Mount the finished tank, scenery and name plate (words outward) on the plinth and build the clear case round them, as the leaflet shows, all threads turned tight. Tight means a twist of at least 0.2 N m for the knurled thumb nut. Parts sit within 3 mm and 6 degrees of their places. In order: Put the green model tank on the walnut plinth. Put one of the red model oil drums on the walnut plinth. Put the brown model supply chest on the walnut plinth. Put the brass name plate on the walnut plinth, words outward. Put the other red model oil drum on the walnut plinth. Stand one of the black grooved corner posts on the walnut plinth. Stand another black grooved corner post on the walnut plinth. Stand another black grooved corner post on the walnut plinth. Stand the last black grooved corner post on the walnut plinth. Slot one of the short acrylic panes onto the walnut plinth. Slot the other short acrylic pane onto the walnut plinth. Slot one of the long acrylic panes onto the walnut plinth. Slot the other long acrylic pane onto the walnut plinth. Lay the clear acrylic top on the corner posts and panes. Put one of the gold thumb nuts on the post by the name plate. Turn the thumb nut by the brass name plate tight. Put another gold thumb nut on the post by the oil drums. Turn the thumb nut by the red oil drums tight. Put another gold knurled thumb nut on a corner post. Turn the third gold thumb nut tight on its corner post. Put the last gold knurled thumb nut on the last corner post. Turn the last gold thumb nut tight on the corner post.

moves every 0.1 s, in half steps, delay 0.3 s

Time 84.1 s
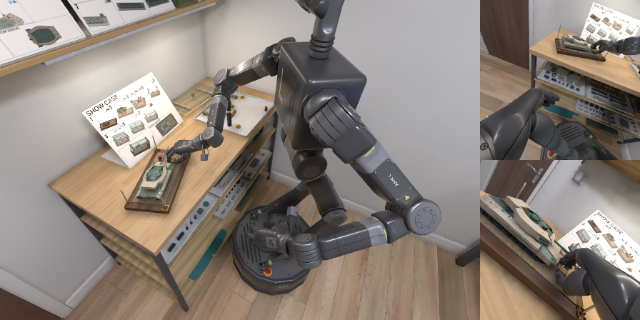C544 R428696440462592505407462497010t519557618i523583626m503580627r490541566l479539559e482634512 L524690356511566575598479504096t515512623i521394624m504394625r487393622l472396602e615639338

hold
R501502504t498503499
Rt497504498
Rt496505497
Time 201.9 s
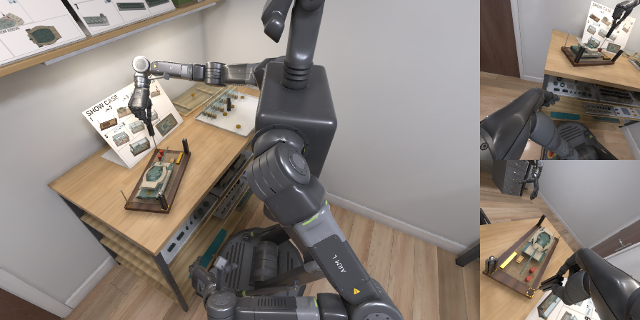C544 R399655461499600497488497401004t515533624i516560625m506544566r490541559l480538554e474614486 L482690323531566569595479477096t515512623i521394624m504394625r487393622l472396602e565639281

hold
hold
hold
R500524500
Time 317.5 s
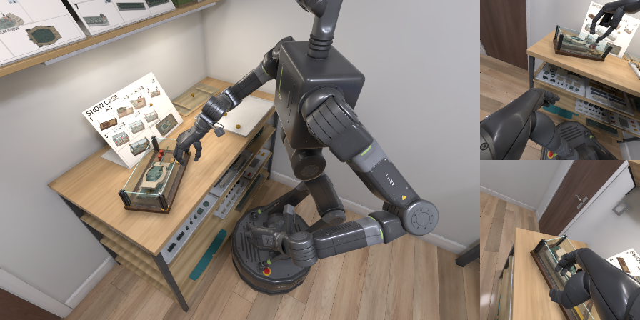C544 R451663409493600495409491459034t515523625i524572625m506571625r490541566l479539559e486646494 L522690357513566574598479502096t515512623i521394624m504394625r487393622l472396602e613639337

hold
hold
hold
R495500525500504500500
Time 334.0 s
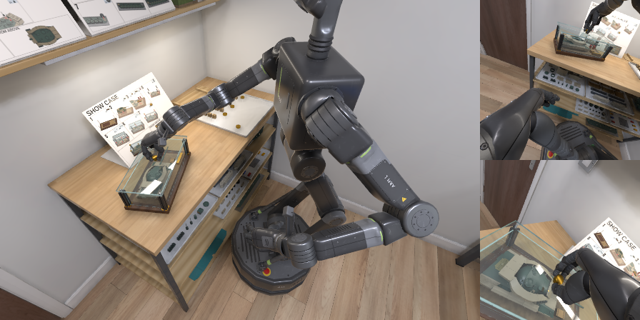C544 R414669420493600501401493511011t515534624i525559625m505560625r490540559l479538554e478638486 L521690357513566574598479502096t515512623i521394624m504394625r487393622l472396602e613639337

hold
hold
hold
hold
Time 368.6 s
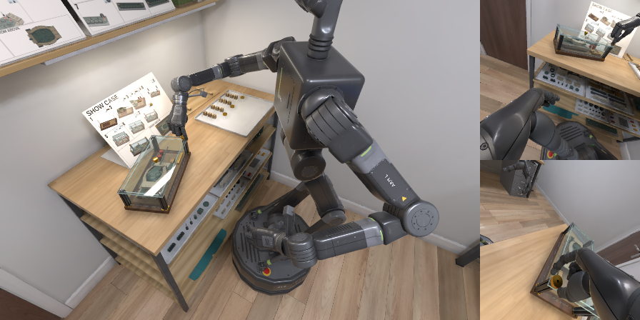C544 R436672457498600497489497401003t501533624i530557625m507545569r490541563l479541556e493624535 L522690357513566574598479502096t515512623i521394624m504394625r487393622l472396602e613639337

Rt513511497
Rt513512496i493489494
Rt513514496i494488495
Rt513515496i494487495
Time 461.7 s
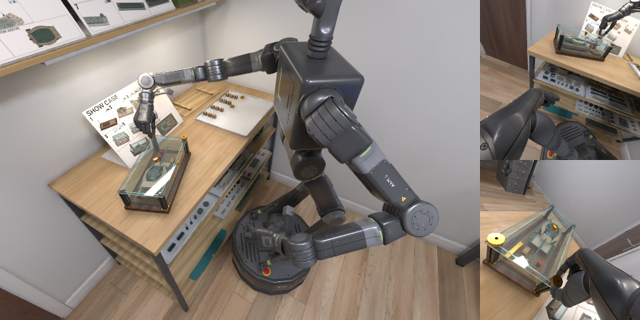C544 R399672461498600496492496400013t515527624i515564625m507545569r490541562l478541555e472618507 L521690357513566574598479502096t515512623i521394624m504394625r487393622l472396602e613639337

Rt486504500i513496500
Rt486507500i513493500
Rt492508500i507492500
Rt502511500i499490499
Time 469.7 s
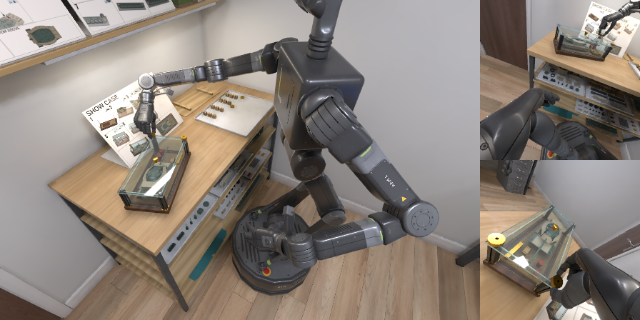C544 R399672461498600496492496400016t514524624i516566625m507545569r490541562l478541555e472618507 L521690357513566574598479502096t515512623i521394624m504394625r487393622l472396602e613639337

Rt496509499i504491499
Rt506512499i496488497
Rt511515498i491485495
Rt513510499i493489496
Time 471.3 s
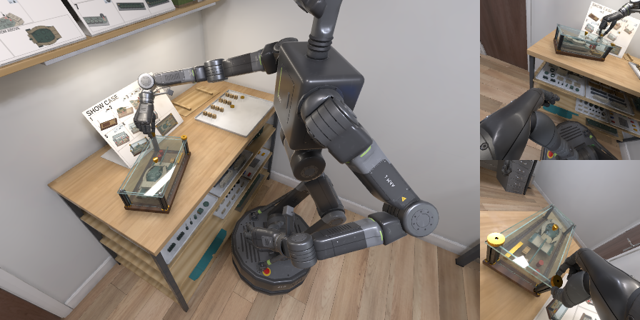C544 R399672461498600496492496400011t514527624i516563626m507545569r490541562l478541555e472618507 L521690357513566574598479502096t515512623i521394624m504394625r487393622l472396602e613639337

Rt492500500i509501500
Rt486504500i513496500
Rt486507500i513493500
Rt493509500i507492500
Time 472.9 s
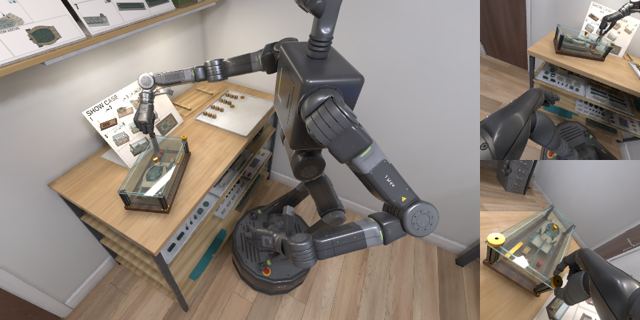C544 R399672461498600496492496400009t508529624i521561625m507545569r490541562l478541555e472618507 L521690357513566574598479502096t515512623i521394624m504394625r487393622l472396602e613639337

Rt503498500i498502500
Rt501495500i499505500
Rt498496500i501504500
Rt494498500i506502500
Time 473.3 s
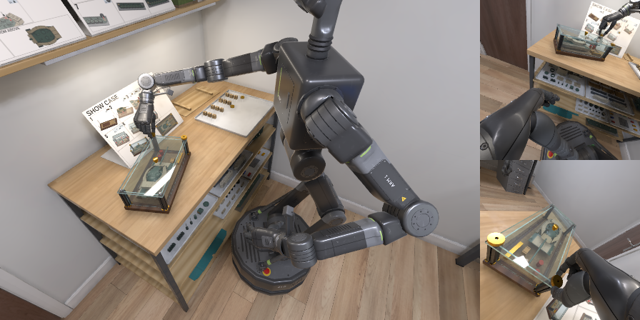C544 R399672461498600496492496400011t515528624i516563625m507545569r490541562l478541555e472618507 L521690357513566574598479502096t515512623i521394624m504394625r487393622l472396602e613639337

Rt488503500i512497500
Rt486506500i514494500
Rt490508500i510492500
Rt498510500i502491499
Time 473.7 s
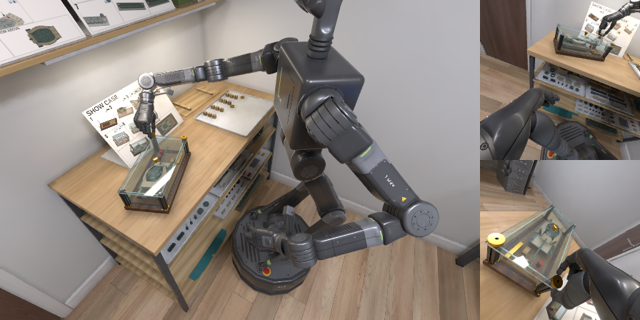C544 R399672461498600496492496400017t511524624i519567625m507545569r490541562l478541555e472618507 L521690357513566574598479502096t515512623i521394624m504394625r487393622l472396602e613639337

Rt507513499i495487497
Rt511515498i491485495
Rt513509499i493489496
hold
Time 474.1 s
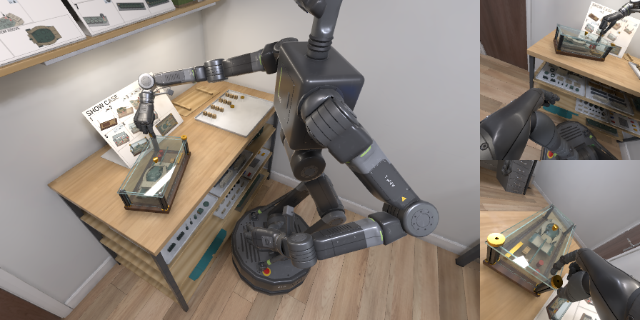C544 R399672461498600496492496400004t500532625i530557625m507545569r490541562l478541555e472618507 L521690357513566574598479502096t515512623i521394624m504394625r487393622l472396602e613639337

Rt513509498i494489496
Rt513511497i494489495
Rt513512496i493489494
Rt513514495
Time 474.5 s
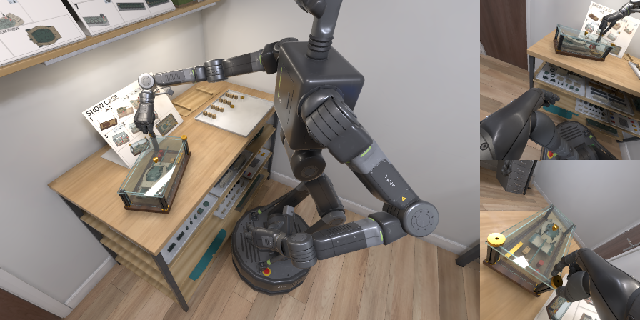C544 R399672461498600496492496400004t503532625i527557625m507545569r490541562l478541555e472618507 L521690357513566574598479502096t515512623i521394624m504394625r487393622l472396602e613639337

Rt513515495i495487494
Ri496486495
hold
Rt502500500i498501500
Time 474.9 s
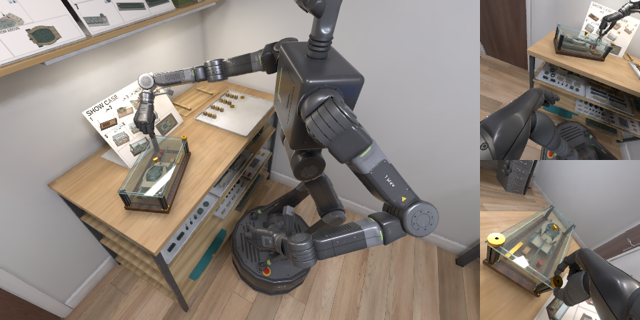C544 R399672461498600496492496400010t509528624i521562625m507545569r490541562l478541555e472618507 L521690357513566574598479502096t515512623i521394624m504394625r487393622l472396602e613639337

Rt500496500i500504500
Rt499496499
Rt496497499i504503499
Rt490501500i509499500
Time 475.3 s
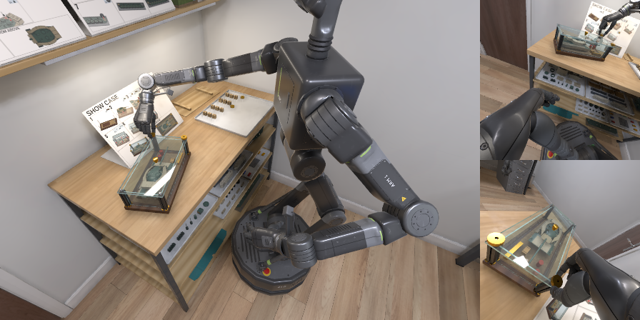C544 R399672461498600496492496400013t515527625i515564626m507545569r490541562l478541555e472618507 L521690357513566574598479502096t515512623i521394624m504394625r487393622l472396602e613639337

Rt486505500i514495500
Rt486508500i512493500
Rt494509499i505492499
Rt504511499i497489498
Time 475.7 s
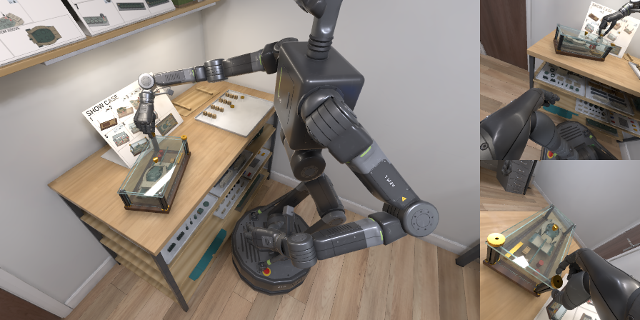C544 R399672461498600496492496400016t508524624i522566625m507545569r490541562l478541555e472618507 L521690357513566574598479502096t515512623i521394624m504394625r487393622l472396602e613639337

Rt511514498i492486496
Rt514510500
Rt513509499
Rt513509499
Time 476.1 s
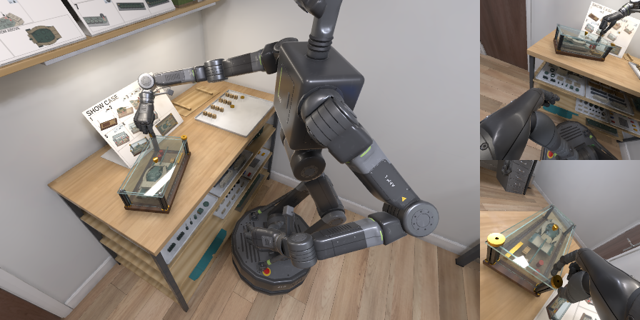C544 R399672461498600496492496400002t500533624i529557625m507545569r490541562l478541555e472618507 L521690357513566574598479502096t515512623i521394624m504394625r487393622l472396602e613639337

Rt513510497i494489495
Rt513511497
Rt513512496i493488494
Rt513514496
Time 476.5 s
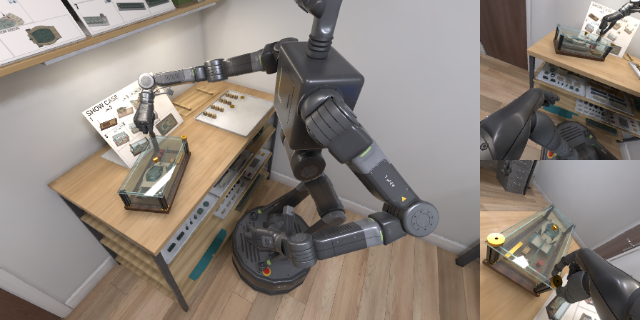C544 R399672461498600496492496400004t503532624i527558625m507545569r490541562l478541555e472618507 L521690357513566574598479502096t515512623i521394624m504394625r487393622l472396602e613639337

R500500502t513515495i495487494
Ri497486495
Rt505500500i496500500
Rt502497500i498502500
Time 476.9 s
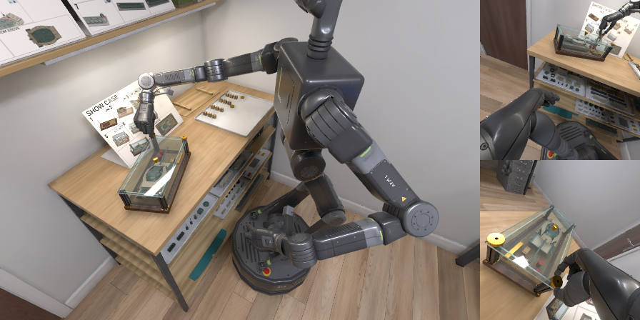C544 R399672461498600496492496400010t509528624i520562625m507545569r490541562l478541555e472618507 L521690357513566574598479502096t515512623i521394624m504394625r487393622l472396602e613639337

Rt501495500i500504500
Rt499497499i502503499
Rt493499500i508501500
Rt487503500i512497500
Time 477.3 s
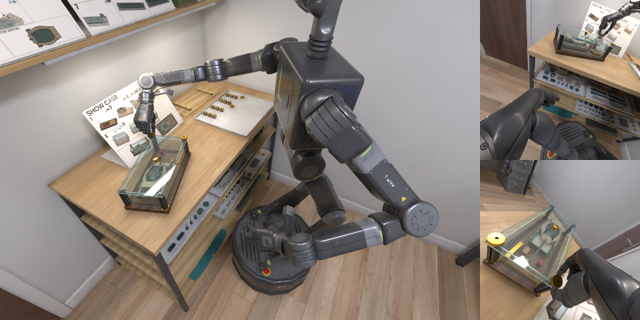C544 R399672461498600496492496400014t514526624i515565626m507545569r490541562l478541555e472618507 L521690357513566574598479502096t515512623i521394624m504394625r487393622l472396602e613639337

Rt485507500i513493500
Rt491508500i509492500
Rt500511500i501490499
Rt509514499i494487497
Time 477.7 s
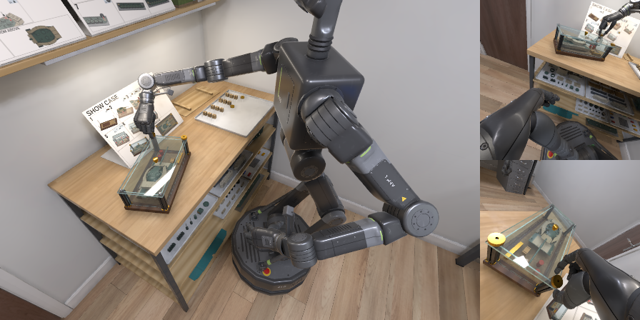C544 R399672461498600496492496400015t505525624i525565625m507545569r490541562l478541555e472618507 L521690357513566574598479502096t515512623i521394624m504394625r487393622l472396602e613639337

Rt512514498i492485495
Rt513509499i493489496
hold
Rt513509498i493489495
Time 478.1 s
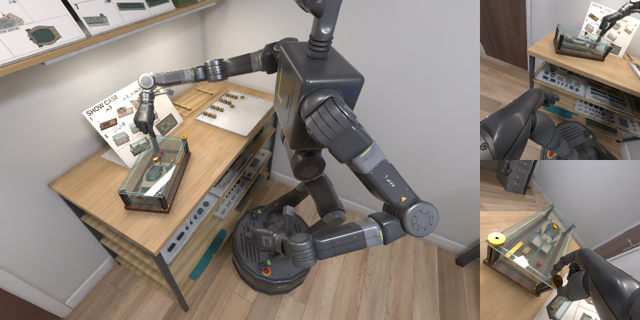C544 R399672461498600496492496400002t501534624i529557625m507545569r490541562l478541555e472618507 L521690357513566574598479502096t515512623i521394624m504394625r487393622l472396602e613639337

Rt513511497i493489495
Rt513512496i493489494
Rt514513495i494488494
Ri495486494
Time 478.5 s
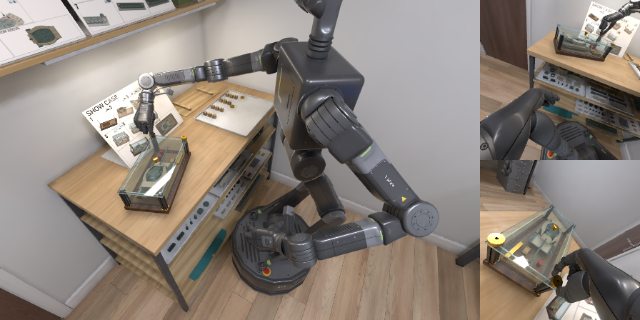C544 R399672461498600496492496400005t504531625i526558626m507545569r490541562l478541555e472618507 L521690357513566574598479502096t515512623i521394624m504394625r487393622l472396602e613639337

Rt511516495
Ri498485495
Rt501499500i498501500
Rt500496500i499504500
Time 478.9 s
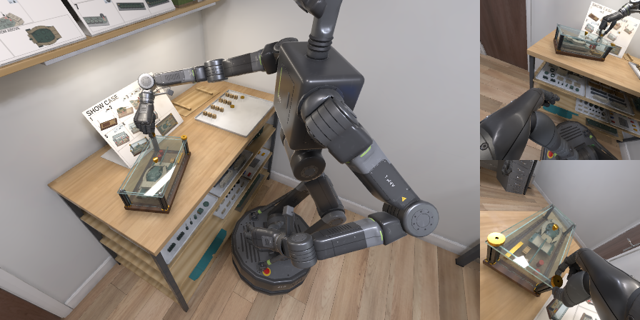C544 R399672461498600496492496400011t512528624i518563625m507545569r490541562l478541555e472618507 L521690357513566574598479502096t515512623i521394624m504394625r487393622l472396602e613639337

Rt499495500i501504500
Rt495498499i505502499
Rt489501500i511499500
Rt485506500i513495500
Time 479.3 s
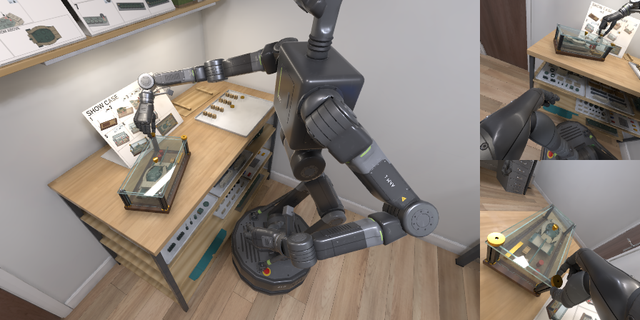C544 R399672461498600496492496400015t515525624i515566626m507545569r490541562l478541555e472618507 L521690357513566574598479502096t515512623i521394624m504394625r487393622l472396602e613639337

Rt487507500i511493500
Rt496509499i504491499
Rt506512499i497488497
Rt512515498i492485495
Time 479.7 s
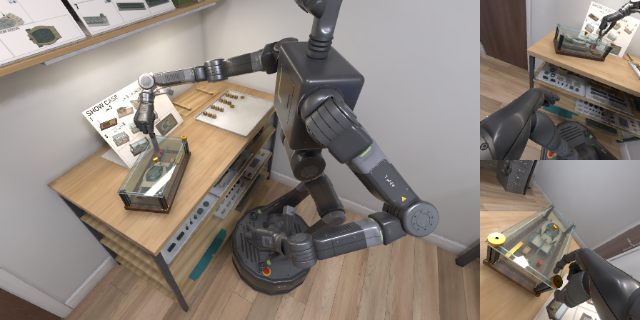C544 R399672461498600496492496400013t502526624i528564626m507545569r490541562l478541555e472618507 L521690357513566574598479502096t515512623i521394624m504394625r487393622l472396602e613639337

Rt513509499i493489496
hold
Rt513509499i494489496
R500500500t513510497i494489495
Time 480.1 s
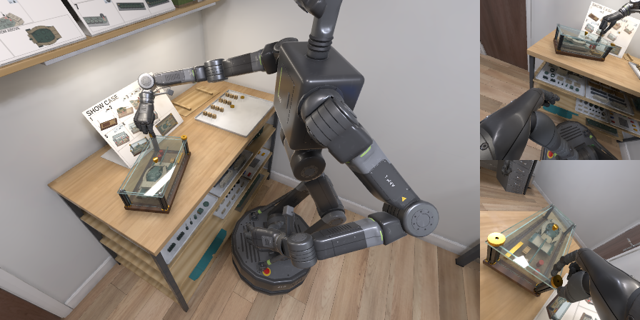C544 R399672461498600496492496400002t501534624i529557625m507545569r490541562l478541555e472618507 L521690357513566574598479502096t515512623i521394624m504394625r487393622l472396602e613639337

Rt513512497i493489495
Rt513513496
Rt512514495i494487494
Rt511515495i495486495
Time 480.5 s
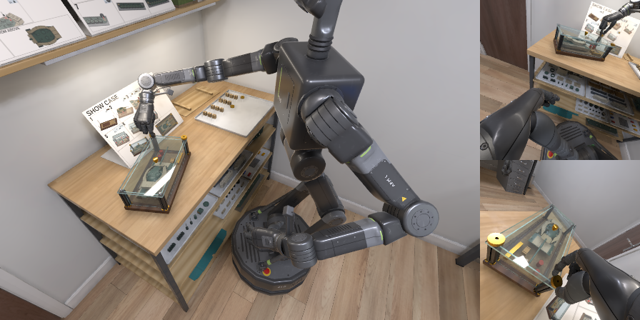C544 R399672461498600496492496400006t505530624i526559625m507545569r490541562l478541555e472618507 L521690357513566574598479502096t515512623i521394624m504394625r487393622l472396602e613639337

Rt510516495
Rt504500500i497501500
Rt501497500i499503500
Rt500496499i500504499
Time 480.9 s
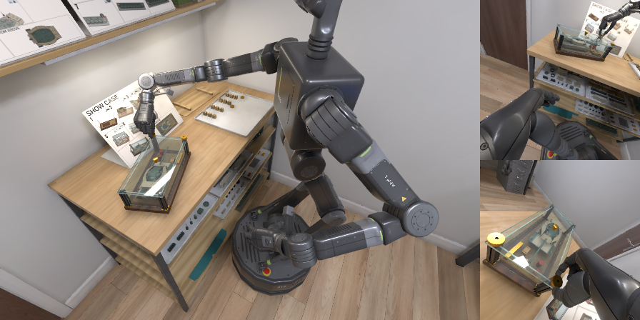C544 R399672461498600496492496400011t514528624i516563626m507545569r490541562l478541555e472618507 L521690357513566574598479502096t515512623i521394624m504394625r487393622l472396602e613639337

Rt497497499i503503499
Rt491500500i508500500
Rt487504500i513496500
Rt486507500i513493500
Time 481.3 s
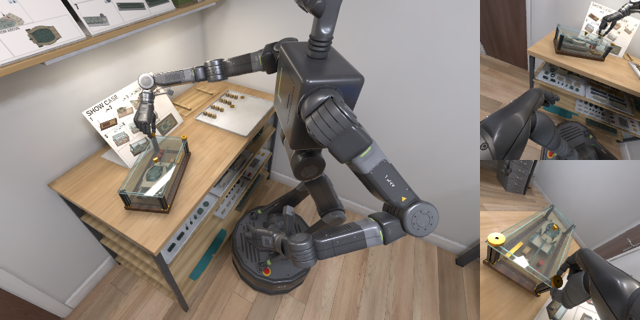C544 R399672461498600496492496400016t515525624i516566625m507545569r490541562l478541555e472618507 L521690357513566574598479502096t515512623i521394624m504394625r487393622l472396602e613639337

Rt493508500i507492500
Rt502511500i499490499
Rt510514499i493486496
Rt512514498i492486495
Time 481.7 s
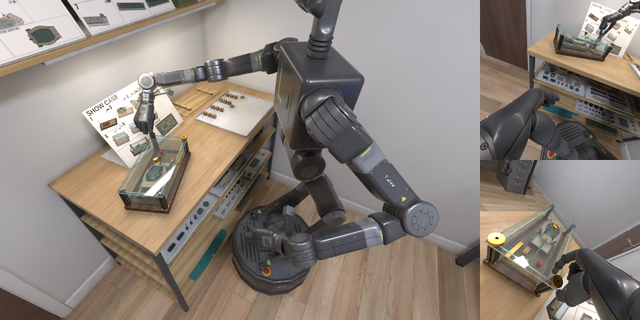C544 R399672461498600496492496400010t500528624i530562625m507545569r490541562l478541555e472618507 L521690357513566574598479502096t515512623i521394624m504394625r487393622l472396602e613639337

Rt513509499i494489496
Ri494490496
Rt513509498i494489495
Rt513511497i493489495
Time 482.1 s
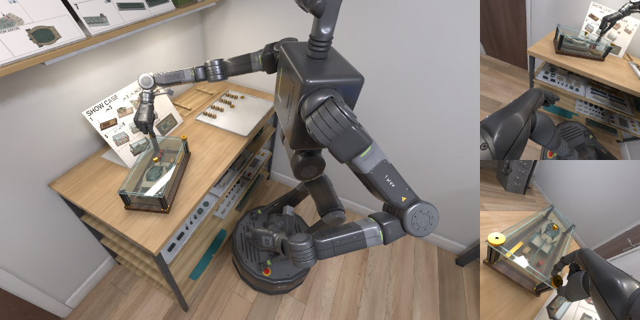C544 R399672461498600496492496400002t502534624i528557625m507545569r490541562l478541555e472618507 L521690357513566574598479502096t515512623i521394624m504394625r487393622l472396602e613639337

Rt513512496i493488494
Rt513513495
Rt512515495i495486494
Rt511516495
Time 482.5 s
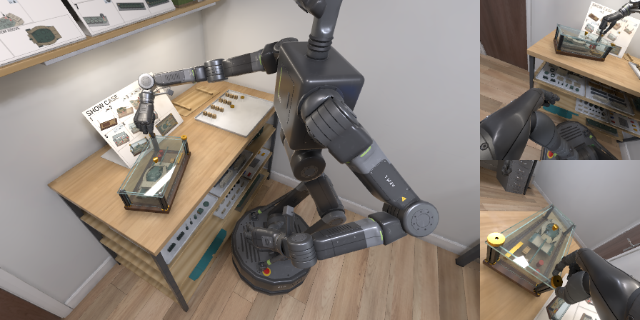C544 R399672461498600496492496400007t505530624i524560626m507545569r490541562l478541555e472618507 L521690357513566574598479502096t515512623i521394624m504394625r487393622l472396602e613639337

Ri498485495
Rt502498500i498502500
Rt500495500i499505500
Rt498496500i501504500
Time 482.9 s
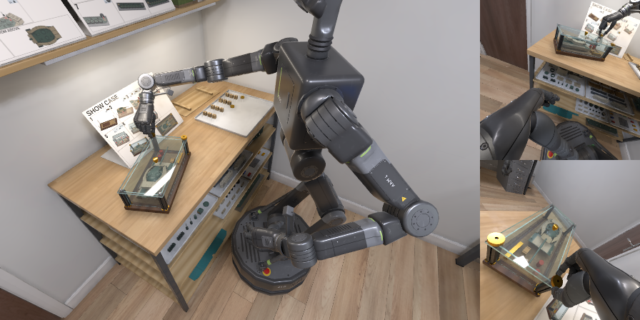C544 R399672461498600496492496400011t514528624i517563625m507545569r490541562l478541555e472618507 L521690357513566574598479502096t515512623i521394624m504394625r487393622l472396602e613639337

Rt494498500i506502500
Rt488503500i512498500
Rt486506500i514494500
Rt489508499i510492499
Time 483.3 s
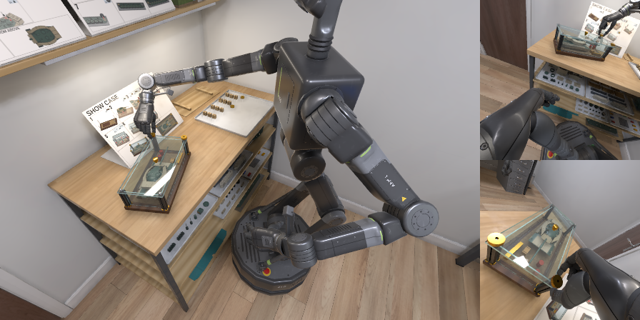C544 R399672461498600496492496400017t514524624i516567625m507545569r490541562l478541555e472618507 L521690357513566574598479502096t515512623i521394624m504394625r487393622l472396602e613639337

Rt498510499i502491498
Rt507513499i495487497
Rt512514498i492485495
Rt513509500i493489497
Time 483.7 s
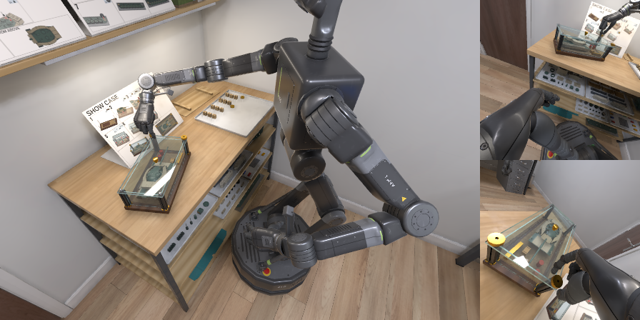C544 R399672461498600496492496400008t499530624i531560625m507545569r490541562l478541555e472618507 L521690357513566574598479502096t515512623i521394624m504394625r487393622l472396602e613639337

Rt513509499
Rt513509498i493490495
Rt513511497
Rt513512496i494488494
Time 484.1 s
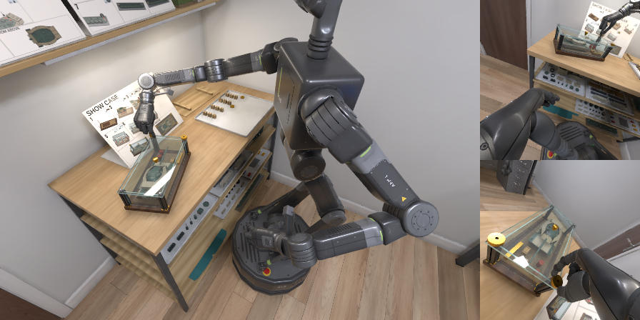C544 R399672461498600496492496400003t502533624i528557625m507545569r490541562l478541555e472618507 L521690357513566574598479502096t515512623i521394624m504394625r487393622l472396602e613639337

Rt513513496i494488495
Rt513514495
Ri496486495
Rt509516495
